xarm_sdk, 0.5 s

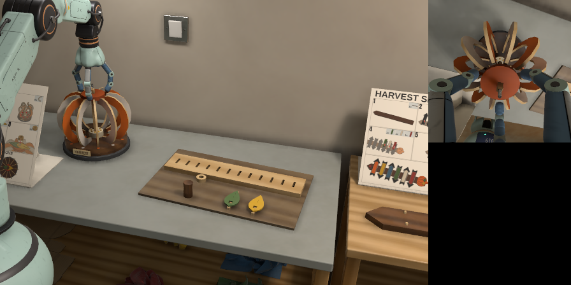R 656 67 205, 1 1 -100, -24 -97 -1, 82, tips 0 -49 147, 43 24 147, -42 24 147. Base. Camera -774 -700 831, 86 22 -45, 26 -97 3
arm.set_servo_cartesian([656.3, 67.1, 204.7, -179.3, -0.5, -14.1])
arm.set_gripper_position(489)
arm.move_thumb(0.0, -49.0, 146.7)
arm.move_index(42.5, 24.3, 146.6)
arm.move_middle(-42.2, 24.2, 146.7)
base.move(0.0, 0.0, 0.0)

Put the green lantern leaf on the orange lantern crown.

arm.set_servo_cartesian([656.3, 67.1, 213.7, -179.3, -0.5, -14.1])
arm.set_gripper_position(491)
arm.move_thumb(0.0, -49.2, 146.7)
arm.move_index(43.2, 24.6, 146.6)
arm.move_middle(-42.4, 24.7, 146.7)
base.move(0.0, -0.1, 0.0)
